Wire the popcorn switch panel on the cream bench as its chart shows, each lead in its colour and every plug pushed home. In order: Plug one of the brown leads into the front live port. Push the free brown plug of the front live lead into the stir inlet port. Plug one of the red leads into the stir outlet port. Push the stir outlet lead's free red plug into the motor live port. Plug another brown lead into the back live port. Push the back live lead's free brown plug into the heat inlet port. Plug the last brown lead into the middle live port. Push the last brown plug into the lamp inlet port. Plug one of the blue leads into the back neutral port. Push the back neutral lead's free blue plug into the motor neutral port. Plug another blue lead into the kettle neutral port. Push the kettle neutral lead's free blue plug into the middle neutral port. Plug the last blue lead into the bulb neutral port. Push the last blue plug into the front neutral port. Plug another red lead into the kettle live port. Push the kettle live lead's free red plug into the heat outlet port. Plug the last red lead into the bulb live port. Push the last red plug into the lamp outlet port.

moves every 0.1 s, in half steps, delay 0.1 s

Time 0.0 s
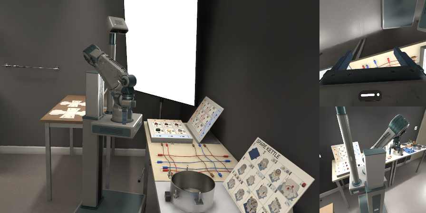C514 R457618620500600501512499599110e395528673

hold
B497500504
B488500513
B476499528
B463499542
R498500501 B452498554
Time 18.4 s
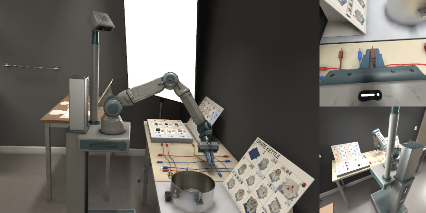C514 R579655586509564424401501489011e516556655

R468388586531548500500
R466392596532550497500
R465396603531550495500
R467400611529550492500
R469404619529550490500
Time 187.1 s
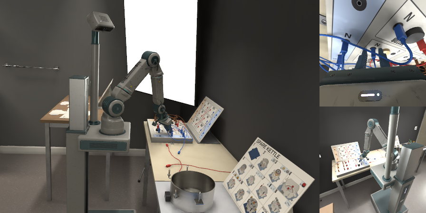C514 R529660722542582539433500574033e484529680

R483404484
R486386487
R491380491
R495384496
R499410498
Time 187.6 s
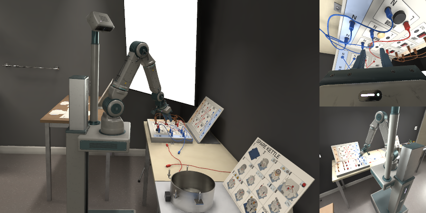C514 R525636718542582539433500574037e464514665

R502440499
R503472501
R501492502
R499500503
hold
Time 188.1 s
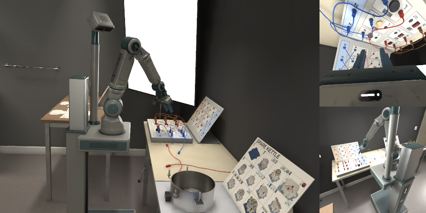C514 R525622718542582538433500574037e455510655

hold
R502500499
R510498502500504504500
R522494504498512510500
R537490506496520518500
R545486508493526522500
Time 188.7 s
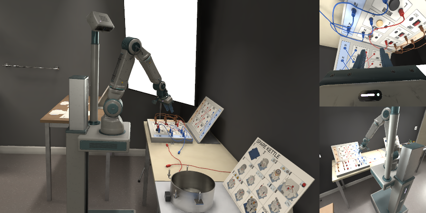C514 R527621718541584537436498577037e457511656

R553480507490532525500
R555476503490536528500
R556470500488540529500
R550468497486540525500
R542468494484538522500
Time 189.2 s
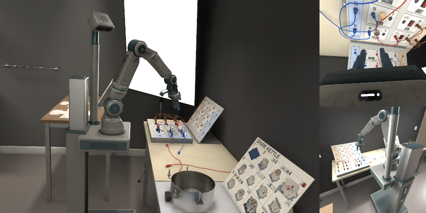C514 R540616719529594519461493592037e466514661

R532470493487534518500
R523474493489528514500
R513480495491518509500
R506490499496508505500
R502496499498502501500
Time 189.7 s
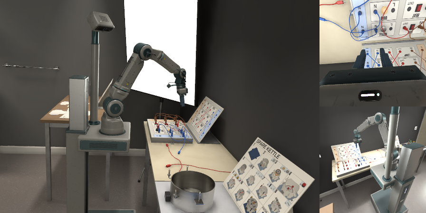C514 R548609718518598503488499599037e473518667

hold
hold
hold
R499508489500492504500
R496516475499484507500
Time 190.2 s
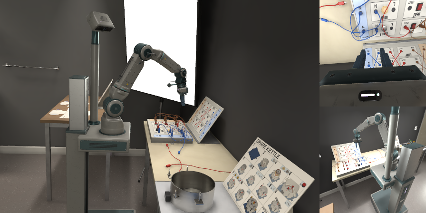C514 R548608718517598502489500599037e473518667

R493528452497468513500
R491540435496454518500
R489560413492442524500
R488574403489436526500
R488586398483434524500
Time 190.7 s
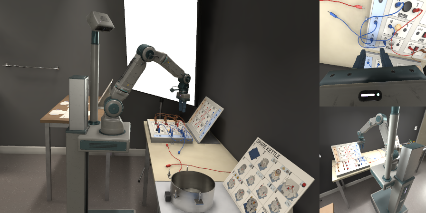C514 R546619702502600501454500589037e478520661

R488594398482434523500
R489598395479434520500
R490598393478432518500
R493588389475432513500
R493580385474434511500
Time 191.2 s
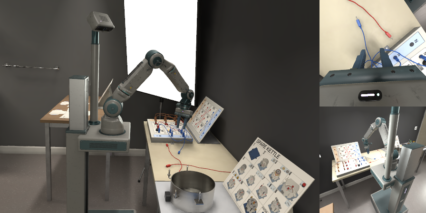C514 R543643676488597479412499548037e491528656

R493570391474442507500
R495566403479452504500
R499558428485466501500
R499552449491480500500
R499540471
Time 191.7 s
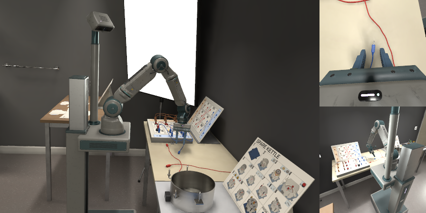C514 R542660652496591459400499508037e499534655

R499526485
R500512496499498498500
hold
R500500500500500500500
hold
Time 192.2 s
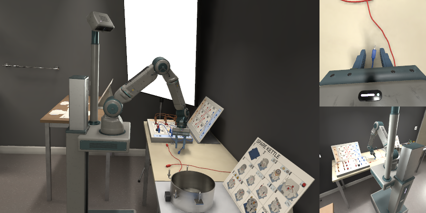C514 R542665649498591458400500505037e502537656

hold
R498506501500508500492
R499510503500516500486
R499518503500526500500
R498522505500530500500
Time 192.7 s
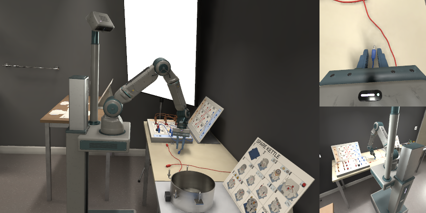C514 R542666650494591458401500513023e503538656

R497526504500526500500
R499524503500516500500
R498520501500508500500
R500514500
R500508500
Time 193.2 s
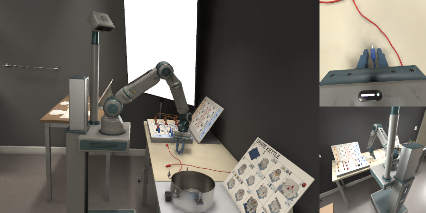C514 R541672650488591460404500529023e507543657

hold
hold
R500500500500500500477
hold
hold
hold
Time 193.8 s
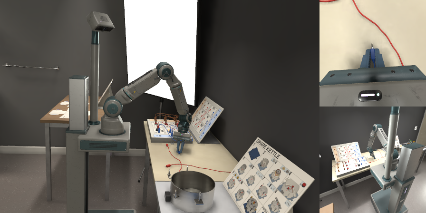C514 R542672650488591460404500529011e508544657

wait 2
R498490501
R497476504
R497454508
R494436514504498500500
R488416524514494502500
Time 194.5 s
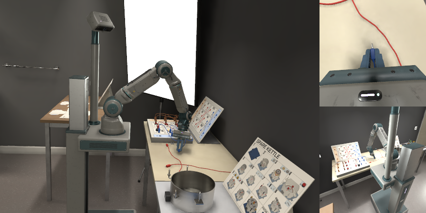C514 R541668651488591460404500529011e505541657

R480402535526490502500
R470396551542484503500
R461400565557478502500
R453416576567474504500
R451436584573472503500
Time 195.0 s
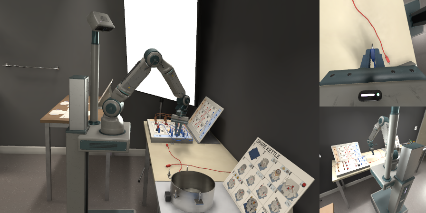C514 R535645662490598484402493517011e486524645

R446462593576470504500
R446480597576470504500
R445492598576472504500
R447500594573474503500
R453516583566476502500
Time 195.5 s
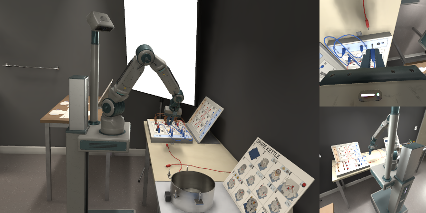C514 R521636684483590541402489484011e479522625

R461534569557478502500
R473556552543484500500
R481570537530490501500
R486570521516496501500
R494558510507498501500
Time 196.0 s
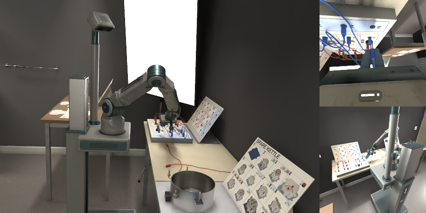C514 R512646700472564572406499465011e497549602

R499540503
R501524502
R500512500
hold
hold
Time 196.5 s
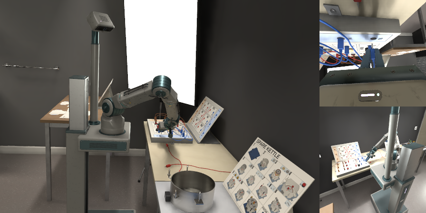C514 R512656702471562573407500464011e503559600

hold
R500490500
R500480500
R500464500
R499454498500502500500
R500448496495504503500
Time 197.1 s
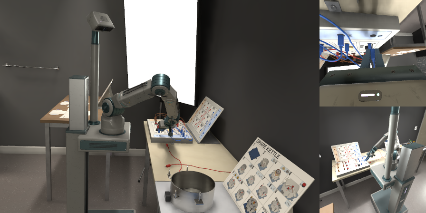C514 R512652701472562573407500464011e501556600

R502452490489510505500
R503466483478518509500
R503484476470524511500
R503498471463530515500
R506506468459532517500
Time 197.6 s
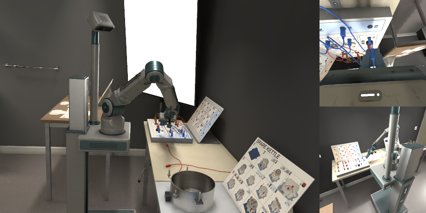C514 R512642698477570567403490476011e491539607

R507508465455534517500
R504506464455534517500
R504506464455534517500
R503506462455534517500
R505504461455534517500
